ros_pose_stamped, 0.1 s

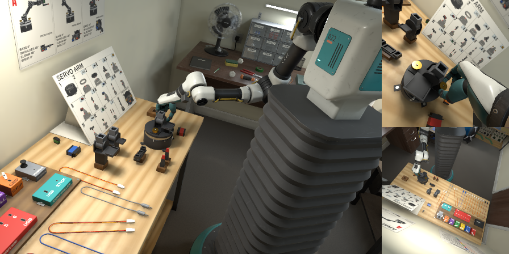R 408 -391 96, 0 -3 -100, 89 -46 2, 10, tips 15 28 124, 15 63 125, 6 44 67, -10 41 59, -22 41 54. Base. Camera 687 617 758, -32 -77 -55, -95 27 17
pose: {position: {x: 0.4076, y: -0.3913, z: 0.0959}, orientation: {x: 0.854, y: 0.520, z: -0.009, w: 0.015}}
gripper: {position: 0.0103}
thumb: {thumb_x: 0.0151, thumb_y: 0.0282, thumb_z: 0.1242}
index: {index_x: 0.0152, index_y: 0.0631, index_z: 0.1251}
middle: {middle_x: 0.0064, middle_y: 0.0439, middle_z: 0.0669}
ring: {ring_x: -0.0097, ring_y: 0.0405, ring_z: 0.0593}
little: {little_x: -0.0215, little_y: 0.0407, little_z: 0.0537}
base: {forward: 0.0000, left: 0.0000, turn_left: 0.000}

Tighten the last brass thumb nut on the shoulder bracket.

pose: {position: {x: 0.4076, y: -0.3913, z: 0.0960}, orientation: {x: 0.854, y: 0.520, z: -0.009, w: 0.015}}
gripper: {position: 0.0140}
thumb: {thumb_x: 0.0146, thumb_y: 0.0243, thumb_z: 0.1241}
index: {index_x: 0.0157, index_y: 0.0671, index_z: 0.1251}
middle: {middle_x: 0.0064, middle_y: 0.0439, middle_z: 0.0695}
ring: {ring_x: -0.0097, ring_y: 0.0406, ring_z: 0.0618}
little: {little_x: -0.0215, little_y: 0.0407, little_z: 0.0551}
base: {forward: -0.0002, left: 0.0000, turn_left: -0.001}
